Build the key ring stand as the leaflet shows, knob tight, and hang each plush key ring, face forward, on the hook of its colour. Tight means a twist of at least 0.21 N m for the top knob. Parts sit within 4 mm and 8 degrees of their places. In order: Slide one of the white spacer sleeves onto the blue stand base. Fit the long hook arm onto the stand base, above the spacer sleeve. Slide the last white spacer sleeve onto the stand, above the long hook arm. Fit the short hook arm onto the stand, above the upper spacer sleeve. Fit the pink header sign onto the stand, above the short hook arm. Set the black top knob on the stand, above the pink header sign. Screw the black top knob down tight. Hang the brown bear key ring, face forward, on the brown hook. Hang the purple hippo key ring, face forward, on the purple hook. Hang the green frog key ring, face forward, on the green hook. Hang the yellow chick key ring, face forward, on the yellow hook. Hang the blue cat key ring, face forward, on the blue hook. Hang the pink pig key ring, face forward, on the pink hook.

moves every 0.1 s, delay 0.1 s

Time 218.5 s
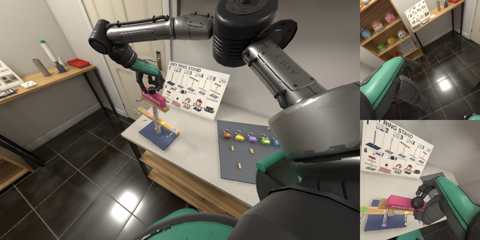C546 R471567361501600502586498550040t511520624i524575625m506574625r490542557l478541552e529510320 L372524232510598518587500450096t515512623i521394624m504394625r487393622l472396602e418519143 E475543

Rt503493500r500497505l500500504
Rt502497500r500498504l501499504
Rl501499504
hold
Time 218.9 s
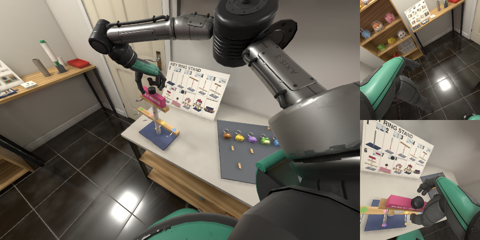C546 R471567361501600502586498550058t515510624i523583625m506583625r490539564l479539558e529510320 L372524232510598518587500450096t515512623i521394624m504394625r487393622l472396602e418519143 E475543

R500499500r500501501
R500490500r500501501
R500480501r500501501
R503477509500496502500r500500501e507488497
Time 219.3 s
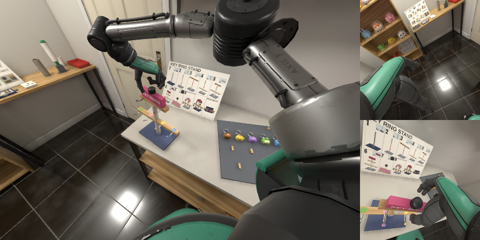C546 R471563361501600502586498550058t515510624i523583625m506583625r490540565l479539559e529508319 L372524232510598518587500450096t515512623i521394624m504394625r487393622l472396602e418519143 E475543

R507481520499490505500e515488500
R513491535497484508500
R518501547497479511500
R521506554497476512500
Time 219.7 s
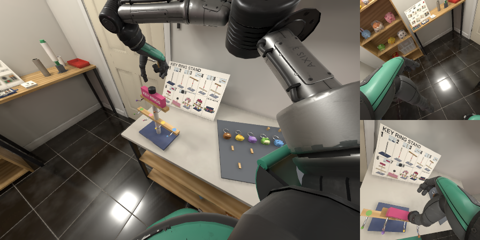C545 R476558375491600497573509568058t515510624i523583625m506583625r490540566l479539559e539506321 L372524232510598518587500450096t515512623i521394624m504394625r487393622l472396602e418518143 E475543

R521508554497475512500
R523509547497474512500
R526511539498474511500
R530514528499474509500e536516503
